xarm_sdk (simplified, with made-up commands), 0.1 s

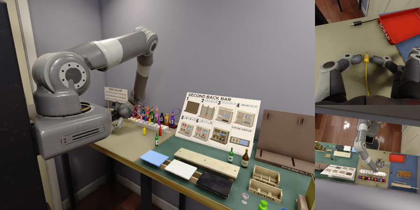R 407 351 884, -61 31 -73, 32 94 13, 25, tips 0 -26 158, 30 121 160, 0 23 160, -30 124 157. Base. Camera -106 -501 1275, 73 64 -25, 66 -75 1
arm.set_servo_cartesian([407.0, 351.3, 883.7, 170.0, -42.4, 167.8])
arm.set_gripper_position(141)
arm.move_thumb(0.0, -25.8, 157.9)
arm.move_index(30.3, 121.5, 159.9)
arm.move_middle(0.0, 22.7, 159.8)
arm.move_ring(-30.3, 124.4, 157.1)
base.move(0.0, 0.0, 0.0)

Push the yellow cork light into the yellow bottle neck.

arm.set_servo_cartesian([408.0, 351.1, 872.1, 170.0, -42.4, 167.8])
arm.set_gripper_position(101)
arm.move_thumb(0.0, -23.2, 157.9)
arm.move_index(30.3, 125.1, 156.5)
arm.move_middle(0.0, 17.9, 159.8)
arm.move_ring(-30.3, 124.1, 157.5)
